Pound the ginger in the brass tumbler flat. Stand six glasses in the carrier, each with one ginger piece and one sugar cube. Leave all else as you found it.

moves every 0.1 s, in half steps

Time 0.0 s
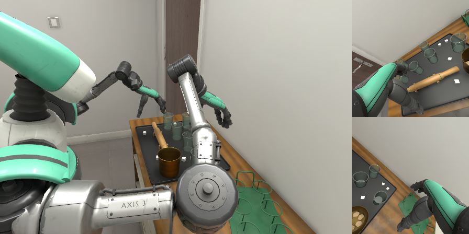C526 R525577399500600500591500541096t515488623i521606624m504606625r487607622l472604602e511565312 L473596465500600500409500457096t515512623i521394624m504394625r488393622l472396602e384595477

hold
B500504500
B502513502
B504525504
B505537505
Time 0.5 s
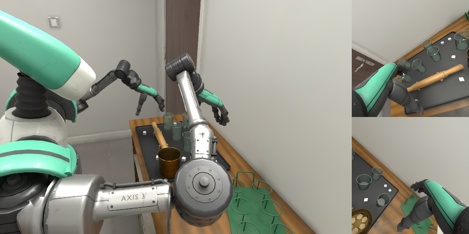C526 R524577403499600501591500542096t515488623i521606624m504606625r487607622l472604602e510565317 L471596469500600501410500457096t515512623i521394624m504394625r488393622l472396602e382595482

B506548506
B507556507
R497498504 L497500504 B508560508
B507560508
B507559508
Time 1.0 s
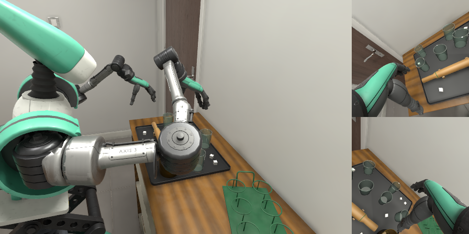C526 R512577439500600500590501544096t515488623i521606624m504606625r487607622l472604602e501565348 L457596503500600500411500454096t515512623i521394624m504394625r488393622l472396602e369595509

B507554508
B506547507
B505537505
B503526503
B502513502
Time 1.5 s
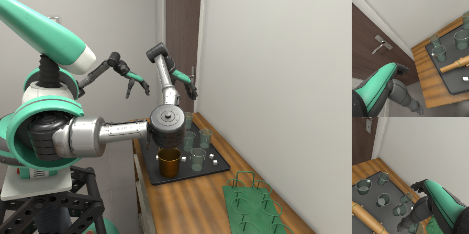C526 R504577461500600499589501546096t515488623i521606624m504606625r487607622l472604602e495565372 L448597523500600500412500453096t515512623i521394624m504394625r488393622l472396602e359595530

hold
hold
hold
hold
hold
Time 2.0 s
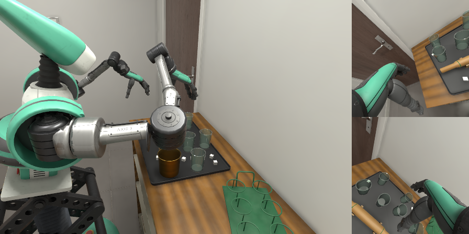C526 R504577461500600500589500546096t515488623i521606624m504606625r487607622l472604602e494565373 L448596523500600500412500453096t515512623i521394624m504394625r488393622l472396602e359595531

hold
hold
hold
hold
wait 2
R498500501501500502500
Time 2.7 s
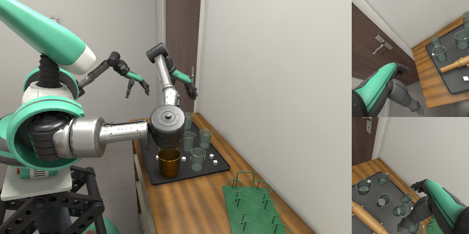C526 R504577461500600500589500546096t515488623i521606624m504606625r487607622l472604602e494565373 L448596524500600500412500453096t515512623i521394624m504394625r488393622l472396602e358595531

R493500504505500506500
R486498509510500511500e501498493
R479496512514502515500e501496488
R473494513519504520500e501498488
R466492517522504527500e501500484
